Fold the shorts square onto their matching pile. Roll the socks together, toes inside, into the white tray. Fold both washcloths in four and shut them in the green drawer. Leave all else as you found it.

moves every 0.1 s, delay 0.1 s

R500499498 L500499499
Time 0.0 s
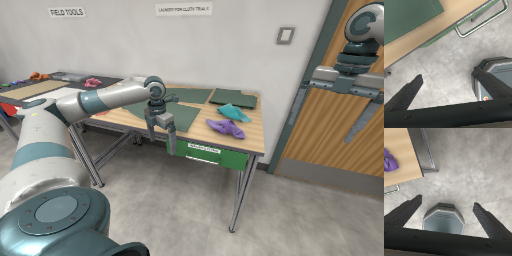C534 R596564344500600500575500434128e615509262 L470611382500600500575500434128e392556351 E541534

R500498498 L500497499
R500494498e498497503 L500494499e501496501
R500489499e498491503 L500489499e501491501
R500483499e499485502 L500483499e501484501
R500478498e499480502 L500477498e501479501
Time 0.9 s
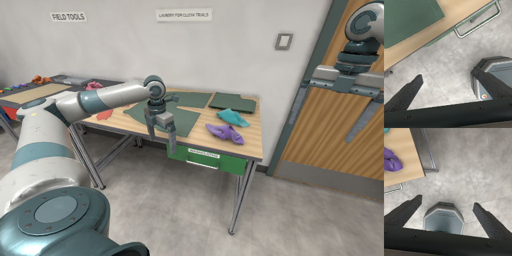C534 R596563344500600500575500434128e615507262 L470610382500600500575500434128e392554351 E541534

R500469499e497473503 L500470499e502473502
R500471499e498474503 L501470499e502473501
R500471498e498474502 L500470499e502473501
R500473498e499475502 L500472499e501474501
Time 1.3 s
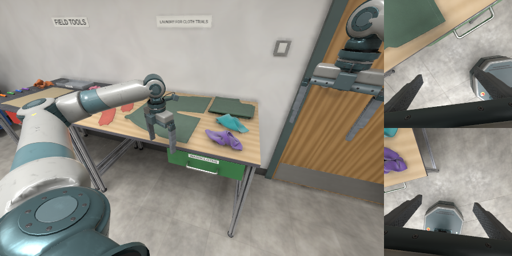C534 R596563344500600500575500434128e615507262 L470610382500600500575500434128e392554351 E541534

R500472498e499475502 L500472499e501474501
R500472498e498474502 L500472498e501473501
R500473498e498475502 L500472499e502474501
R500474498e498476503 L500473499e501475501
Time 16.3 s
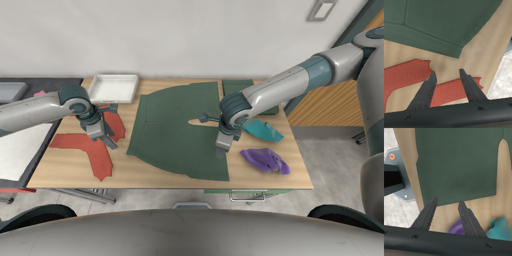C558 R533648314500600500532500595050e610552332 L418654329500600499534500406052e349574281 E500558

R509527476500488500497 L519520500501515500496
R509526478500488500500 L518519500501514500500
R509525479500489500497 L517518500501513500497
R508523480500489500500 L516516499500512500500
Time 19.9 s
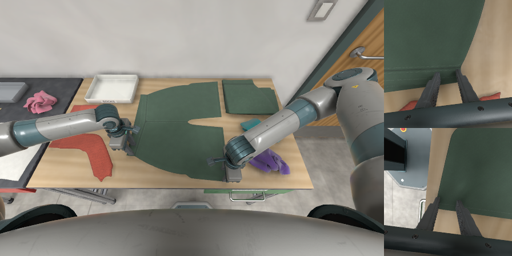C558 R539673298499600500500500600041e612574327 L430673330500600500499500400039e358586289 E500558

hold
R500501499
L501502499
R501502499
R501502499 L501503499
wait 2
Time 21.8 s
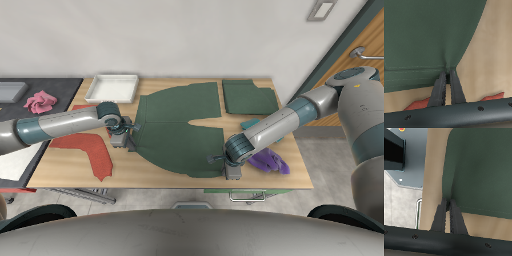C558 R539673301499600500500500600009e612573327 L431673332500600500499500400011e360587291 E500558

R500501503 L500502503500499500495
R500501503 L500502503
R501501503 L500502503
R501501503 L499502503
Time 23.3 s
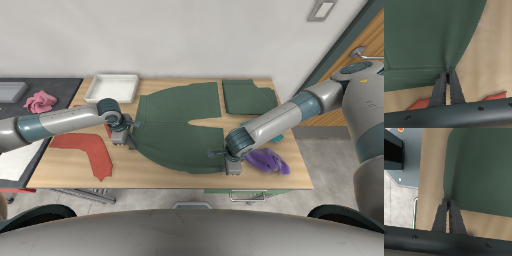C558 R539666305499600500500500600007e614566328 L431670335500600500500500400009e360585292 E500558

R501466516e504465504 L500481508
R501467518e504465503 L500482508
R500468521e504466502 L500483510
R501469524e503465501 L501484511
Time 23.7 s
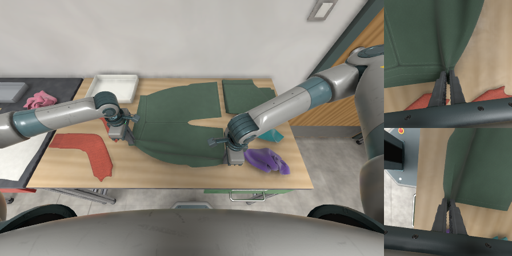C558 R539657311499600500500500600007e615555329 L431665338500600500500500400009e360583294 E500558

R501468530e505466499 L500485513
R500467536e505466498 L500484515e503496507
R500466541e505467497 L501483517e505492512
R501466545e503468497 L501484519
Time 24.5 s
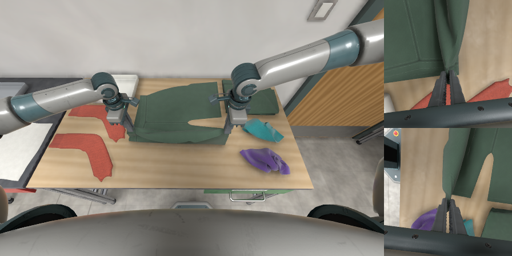C558 R539634338499600500500500600007e617533327 L431655350500600499500499400009e363578300 E500558

R500474538 L500488516
R500478533 L501490513
R500483525 L501492510
R501489517 L500494507501500500500
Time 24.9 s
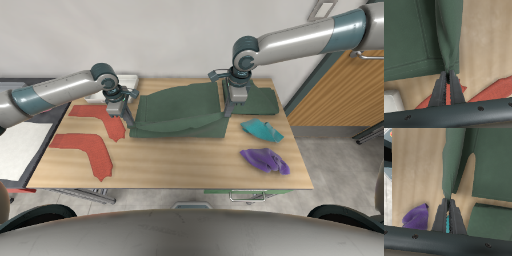C558 R539626351499600500500500600007e616530327 L431651355500600499500499400009e365577303 E500558

R501494509
hold
hold
hold
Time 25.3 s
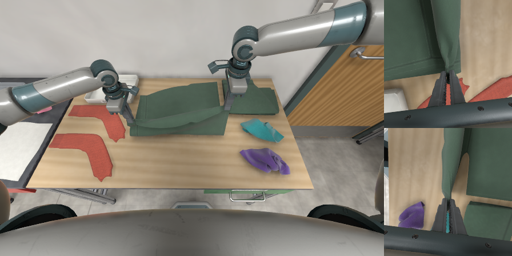C558 R539624354499600500500500600007e616529327 L431650356500600500500500400009e365577303 E500558

hold
hold
hold
hold
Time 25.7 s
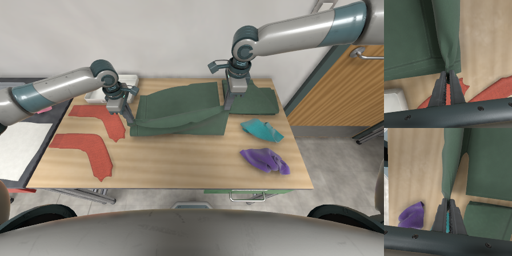C558 R539624354499600500500500600007e616529327 L431650357500600500500500400009e365577303 E500558

hold
hold
hold
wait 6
B503500500
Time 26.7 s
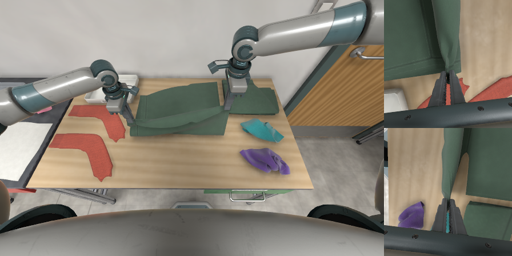C558 R539624354499600500500500600007e616529328 L431650357500600500500500400009e365577303 E500558

B511500500
R501499500 B523500500
B533500500
B540500500
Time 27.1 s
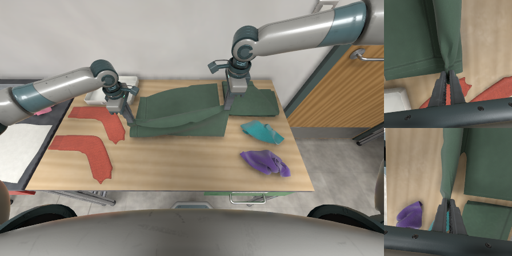C558 R539624356499600501500499600007e616530332 L431650358500600501500501400009e365577307 E500558

L501500501 B541500500
B538500500
B529500500
B517500500
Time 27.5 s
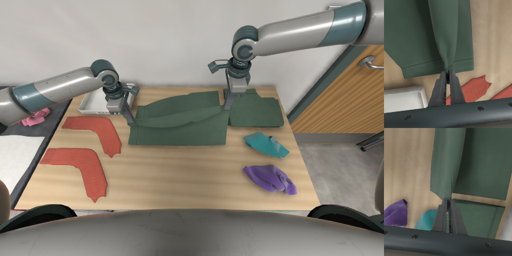C559 R539624354499600500500500600007e616529327 L431651356500600499500499400009e365576303 E500558

hold
hold
hold
hold
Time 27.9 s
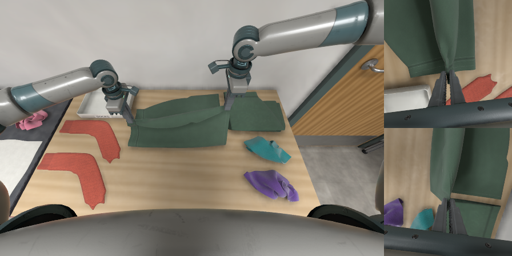C558 R539624354499600501500499600007e616529328 L431650356500600500500500400009e364577303 E500558

hold
hold
hold
hold
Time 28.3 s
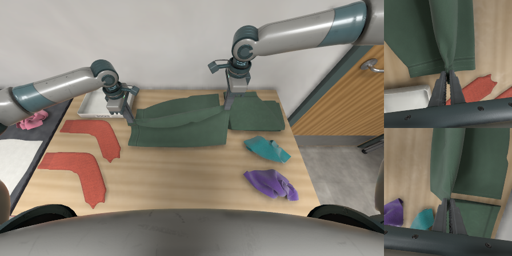C558 R539624354499600500500500600007e616529327 L431650356500600500500500400009e365577303 E500558

hold
hold
hold
hold
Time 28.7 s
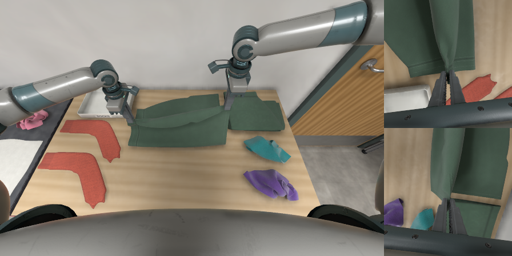C558 R539624354499600500500500600007e616529328 L431650357500600500500500400009e365577303 E500558

hold
hold
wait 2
R501501504 L501500501
R501504509 L501501504499500500500
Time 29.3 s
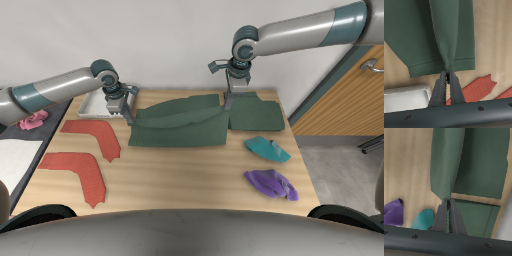C558 R539624354499600500500500600007e616529328 L431650357500600500500500400009e365577303 E500558

R500508518 L501503508498500500500
R500511526 L500504512498500500500
R501515534 L500506516497500500500
R501518539 L500507518497500500500
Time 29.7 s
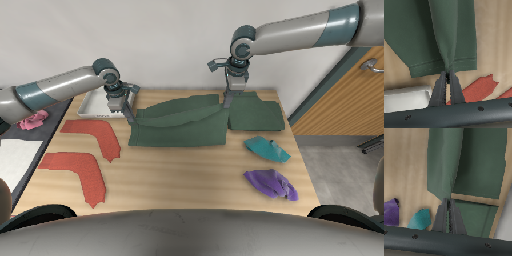C558 R539627361499600500500500600007e613533330 L431652360500600498500498400009e367577306 E500558

R501520541e480517512 L500508519497500500500
R501521541501501500500e478516512 L501509518497501500500
R501521539 L500509517496500500500
R501521536 L500509515496500500500
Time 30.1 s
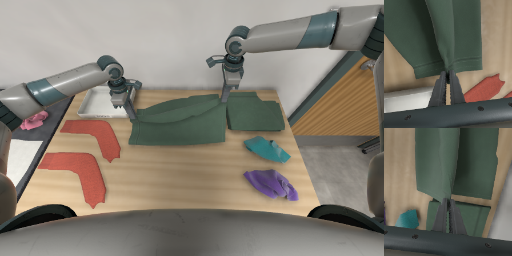C558 R539634375500600499501501600007e607538333 L431655366500600493499493400009e372579310 E500558

R501521532 L500508513496500501500
R501523528 L501509510496500501500
R501525526 L501510509495500500500
R501528526 L501511509494500500500
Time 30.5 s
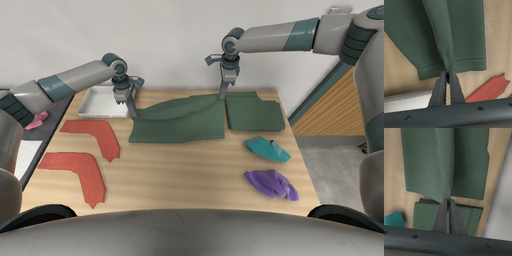C558 R540642386500600500501500600007e601545336 L431658371500599487499487401009e378580314 E500558

R500530526 L500512509493500500500
R500532526 L500513508493500501500
R501532524e472528507 L500513508493500501500
R501532523e470527506 L500513507493500501500
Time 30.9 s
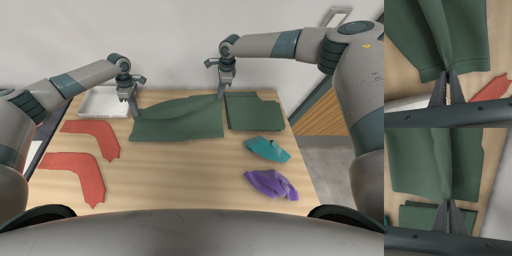C558 R540654397499600499501501600007e593554338 L431663374500597478500478403009e385582319 E500558

R501530521 L501512507493500500500
R501528519 L501511506494500500500
R501524516 L501509505495500500500
R501520513501500499500 L501507503496500500500
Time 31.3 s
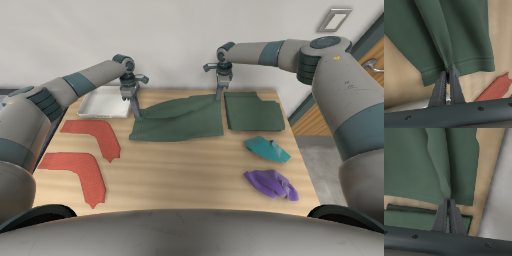C558 R540664403499600500501500600007e585563339 L431668377500595470500470405009e393584323 E500558

R500515510 L501505502497500500500
R501510506 L500503501498501500500
R501505503
L500500499
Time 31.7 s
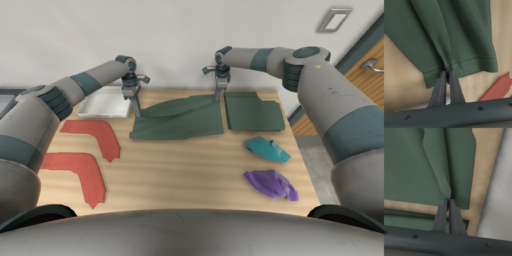C558 R540669407500600500501500600007e580567339 L431670378500594467499467406009e397585324 E500558

L500499499500500501500
hold
hold
hold
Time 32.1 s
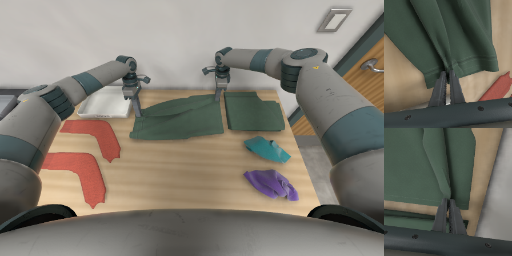C558 R540669407500600500501500600007e580567339 L431670378499594466499466406009e397585325 E500558

E500503
E500507
L501499498 E500509
hold
hold
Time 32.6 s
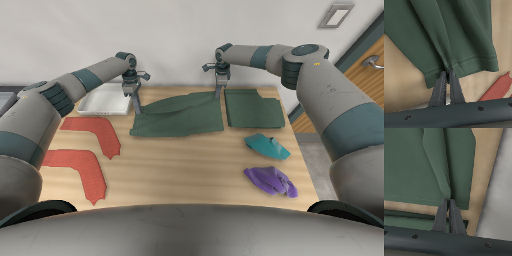C560 R540669408500600500501500600007e580567339 L431669379499594466499466406009e397585325 E500559

hold
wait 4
R501499500 L500499500
R501499500501500500500 L500499501
R500500501502500500500 L501500502
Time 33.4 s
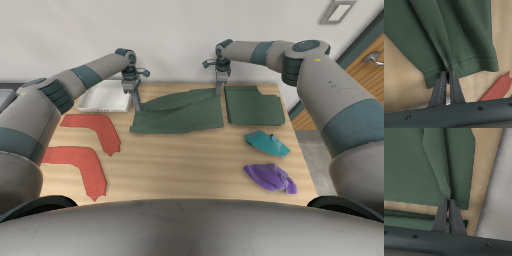C560 R540669408500600500501500600007e579567340 L431669379499594466499466406009e397584325 E500560

R501500502503500500500 L501500503500500500500
R501500503503500500500 L501500503
R501500502 L501500502
hold
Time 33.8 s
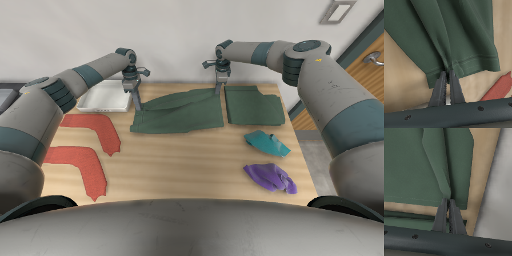C560 R540669409500600503501497600007e580567339 L431670380500594466499466406009e399584326 E500560

R500500499501500500500
L500499499
hold
hold
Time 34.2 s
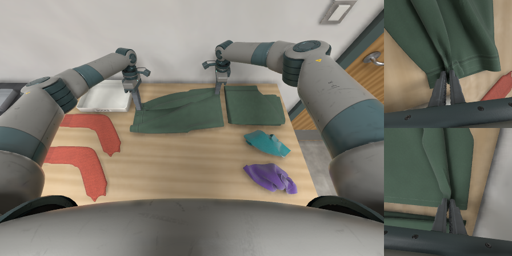C560 R540670409500600504501496600007e580567339 L431670380500594466499466406009e399585326 E500560

hold
R501498499 L500499500500500500505
R501498500501500500510 L500499500500500500510
R501498501502500500500 L500498501500500500508
R501498502503500500518 L501498502500500500506
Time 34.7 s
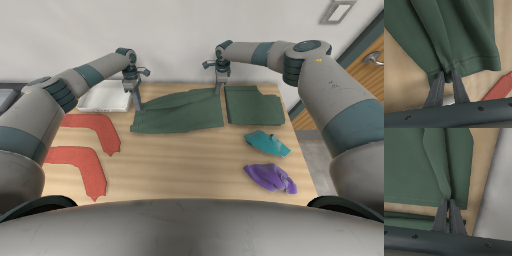C560 R540669410500600505501495600025e581567339 L431670381500594466499466406017e400584327 E500560

R501498502504500500500 L501497503
R501497502504500500500 L501497503
R500495502505500500500 L501495503501500500500
R500492503506500500503 L501493504502500500503
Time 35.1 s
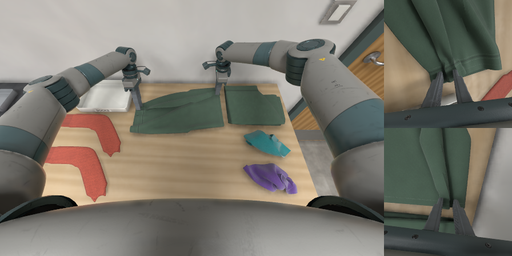C560 R540669411500600509501491600025e583566339 L431669382500594466499466406025e401584327 E500560

R500488503507500500500 L501489506504500500500
R500484504508500500500e508486501 L501485507506500500500
R500481503509500500500 L501481507507500500500
R499479504509500500500 L500479508508500500500
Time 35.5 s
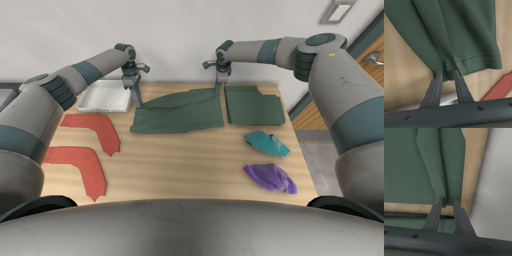C560 R540665412500598518501482598028e587561339 L431665385500596471499471404028e398582327 E500560

R500478503509500500500 L501478508508500500500
R500478504509500501503 L501479508508500500500
R500479503509500501500 L502480507508500500500
R500481503508500500500 L501482506507500500503e491490499
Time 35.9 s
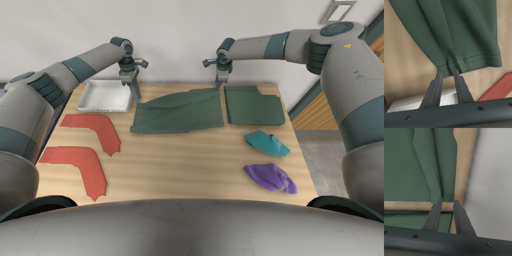C560 R540658414500596529501471596028e592555339 L431659388500598481499481402028e393579325 E500560

R500484502506500500500 L501485504505500500500
R499489501504500500500 L501489503504500500500
L500494501
hold
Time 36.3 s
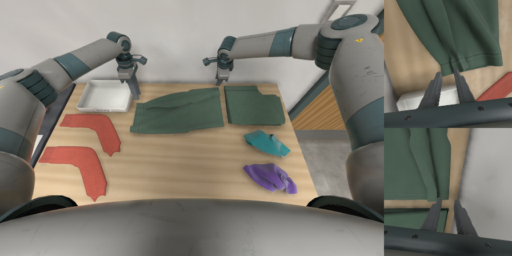C560 R539653415500594534501466594031e594552338 L431655390500599486499486401031e390576325 E500560

R501498499
hold
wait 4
R500499498 L501499498500499500500
R499500497500502501505 L503499498500497500504
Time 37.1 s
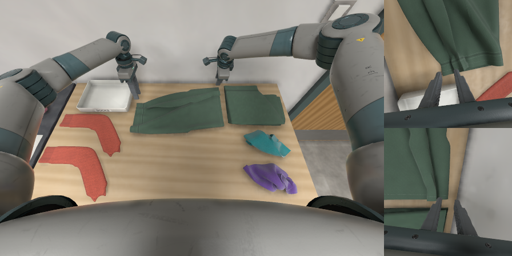C560 R539653415500594534501466594034e594552338 L432655390500599486500486401031e390576325 E500560

R498500495499503501500e495499501 L505499497501495500500
R497500494499505502506 L507499496501493501506
R496500493498507502500 L509500495501490502500
R495500491498509503507 L511500494501488502506
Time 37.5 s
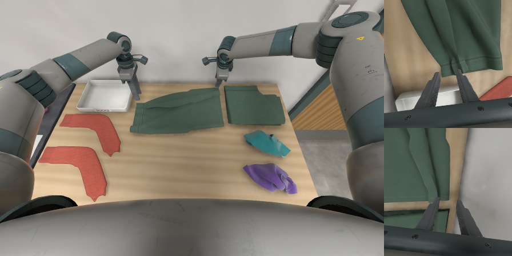C560 R538653414500594533507467594042e594551339 L433655389500599487507487401040e390577324 E500560

R494501490497510504500 L513500493502486502500
R493501488497512504509 L514500493502484502507
R492502487496513504500 L515501492502482502500
R490501486496514504509 L517501492502480502508
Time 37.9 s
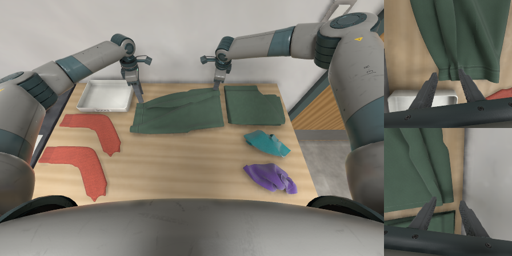C560 R536654410500596530521471593058e593552339 L438655387500599489525490404053e390578324 E500560

R490502486496515504500 L518501491503479502500
R490502485496516504509 L519501491503478502508
R490502485496516504500 L519502490503477501500
R490502485495517505509 L520502490502476501508
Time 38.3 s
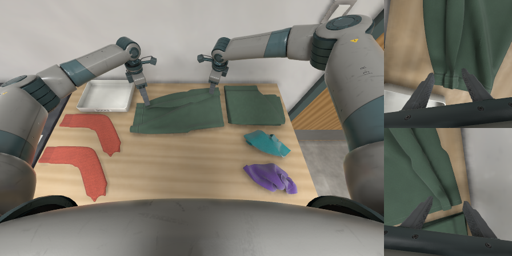C560 R532655406501597525539477589076e591553339 L444656384500600493550494413069e390581323 E500560

R490503485495517504500 L519502490502476501500
R490503485495518504509e490504502 L520502491502476501508e507506501
R490504484495517504500 L519502491503476501500
R490503484495517503507 L518502491503477501506
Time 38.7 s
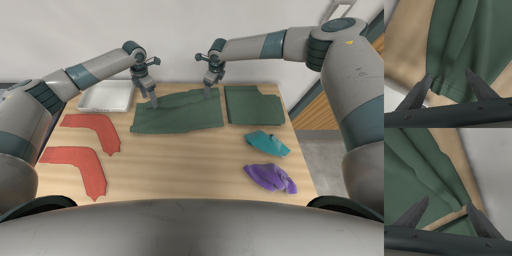C560 R528657401500598518560485579101e589554340 L451658381500600496575497434090e391584322 E500560

R490504485495517503500 L518503491502477501500
R490503486496516503506 L517503491502478501505
R492504487496516502500 L516503492502479501500
R492504488496515502504 L514503493502480500503
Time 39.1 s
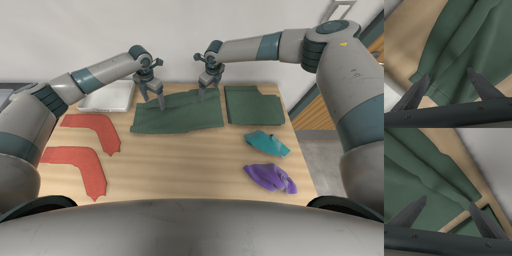C560 R525658397500599514573490568107e587556340 L456659378500600499588499452096e393587322 E500560

R493504489496513502500 L512503494501482500500
R494504490496512502500 L510504494501483500500
R495504491496510501500 L509504495501486500500
R496504493497509501500 L507504496501487500500
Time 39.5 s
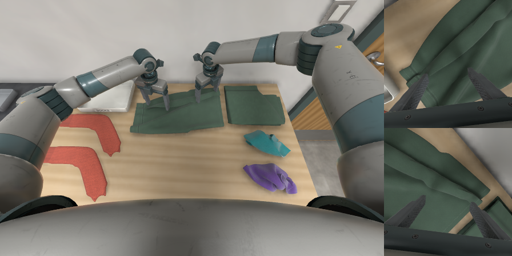C560 R523660394500600509582495557111e585558340 L460660377500600500596500472099e395590321 E500560

R497505494497508501500 L505504497500490500500
R498506495497507500500 L503506497500491500500
R498508496497506500500e489507501 L503508498500492500500
R498510496498506500500 L502510498500492500500
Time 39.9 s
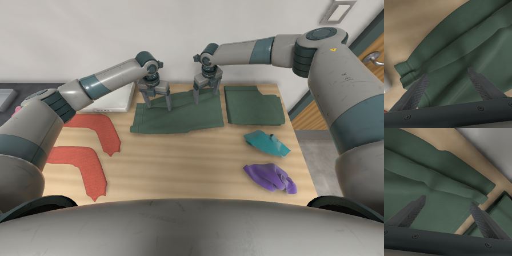C560 R522662392500600505587497549111e583560340 L461663376500600500599500483099e396592321 E500560

R499511496498506500500 L502511499500492500500
R499512496498505500500 L502511498500492500500
R499512496498505500500 L502512498500493500500
R499511497498505501500 L502512498500494500500
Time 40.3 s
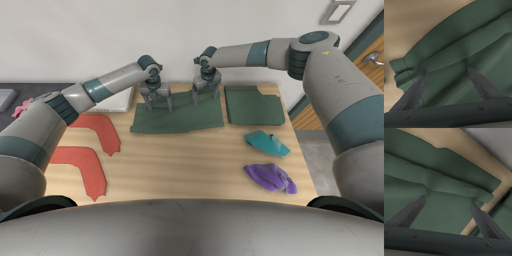C560 R521667391500600503590498543111e581563340 L462667376500600500600500492099e397595320 E500560

R500510497498504501500 L501510499501495500500
R500509498498503500500 L501509499501496500500
R500507498499503500500 L501506499500496500500
R500504499 L501504499500497500500
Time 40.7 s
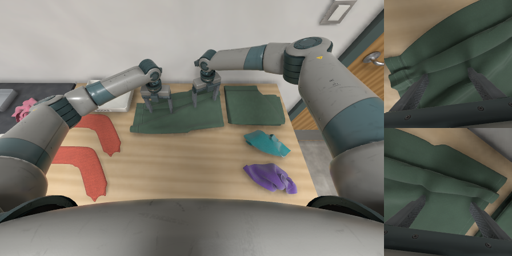C560 R521670391500600500592500539111e579566340 L462670376500600500600500498099e398597319 E500560

R500502499500502500500 L501502500500498500500
R500500500 L501500500
R500499501500501500500 L501499501500499500500
R501499502 L500499502
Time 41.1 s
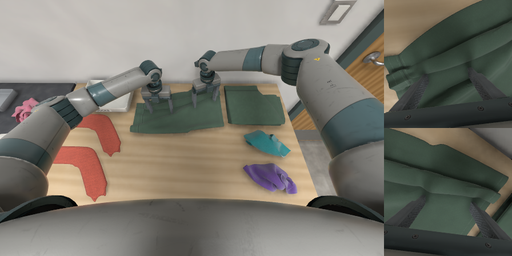C560 R521671391500600500593500538111e579566340 L462671376500600500600500500099e398597319 E500560

R501499502500501500500 L500499503500499500500
R501499503 L500499504
R500499503500502500500 L501499504501498500500
R500499504 L500499504
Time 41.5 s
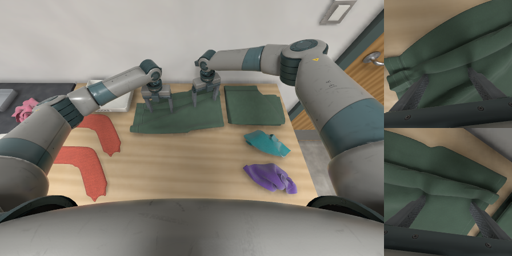C560 R521671393500600500593500536111e578567340 L462671378500600500600500501099e399597320 E500560

R500499505501502500500 L500499505500497500500
R501499506501503500500 L500499506500497500500e506496506
R501499507501503500500 L500499507500496500500
R501499508501503500500 L500499507500496500500
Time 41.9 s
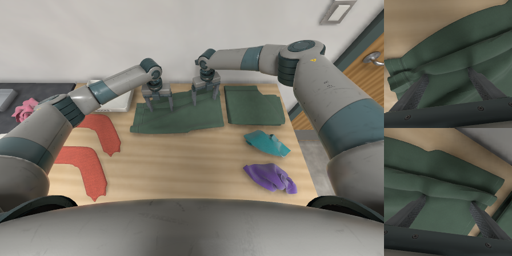C560 R521671395500600500594500534111e576567340 L462671380500600500600500505099e400596321 E500560

R500499509501503500500 L500499508500496500500
R500498509501504500500 L500498509500496500500
R500498510502504500500 L500498510500496500500
R501498511502504500500 L500498510501495500500
